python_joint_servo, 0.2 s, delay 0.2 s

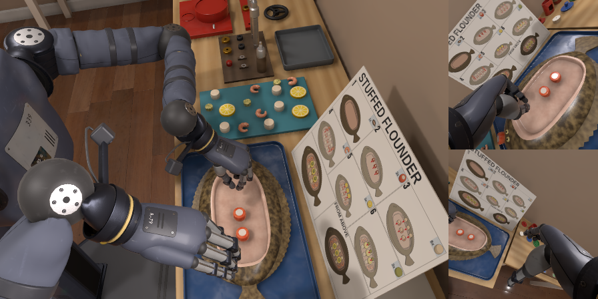R joints 105 66 -70 123 -97 95 -124, 458 -259 310, 0 0 -100, 100 0 0, 96, tips 15 -12 123, 21 106 124, 4 106 125, -13 107 122, -28 104 102. L joints 73 25 -80 113 41 -85 69, 507 1 76, 0 0 -100, -97 26 0, 0, tips 15 -38 124, 16 -54 126, 6 -44 74, -10 -40 66, -21 -39 60. Torso joints 643. Base. Camera 565 -485 824, -9 62 -78, 99 0 -11
right.servo_j([1.836, 1.146, -1.216, 2.149, -1.697, 1.659, -2.171])
right.gripper.move(0.096)
right.move_thumb(0.015, -0.012, 0.123)
right.move_index(0.021, 0.106, 0.124)
right.move_middle(0.004, 0.106, 0.125)
right.move_ring(-0.013, 0.107, 0.122)
right.move_little(-0.028, 0.104, 0.102)
left.servo_j([1.267, 0.439, -1.405, 1.964, 0.724, -1.476, 1.209])
left.gripper.move(0.000)
left.move_thumb(0.015, -0.038, 0.124)
left.move_index(0.016, -0.054, 0.126)
left.move_middle(0.006, -0.044, 0.074)
left.move_ring(-0.010, -0.040, 0.066)
left.move_little(-0.021, -0.039, 0.060)
torso.move(0.643)
base.move(0.000, 0.000, 0.000)

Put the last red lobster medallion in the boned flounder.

right.servo_j([1.837, 1.145, -1.216, 2.150, -1.696, 1.660, -2.170])
left.servo_j([1.266, 0.490, -1.390, 1.992, 0.739, -1.465, 1.186])
left.gripper.move(0.025)
left.move_thumb(0.015, -0.018, 0.125)
left.move_index(0.015, -0.074, 0.126)
left.move_middle(0.006, -0.044, 0.075)
left.move_ring(-0.010, -0.040, 0.067)
